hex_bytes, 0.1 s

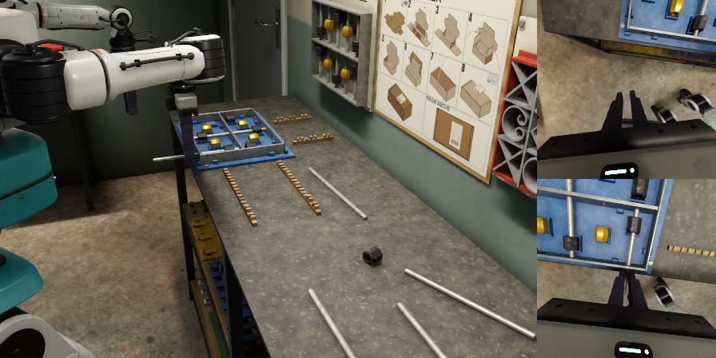R -217 522 1249, 0 100 0, 29 -1 -96, 9. L -410 470 1465, -1 100 0, 54 0 -84, 17. Base. Camera 552, -1 43 90, 100 2 0

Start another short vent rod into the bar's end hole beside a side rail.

800800800800800800F1B800800800800800800DEB800800800
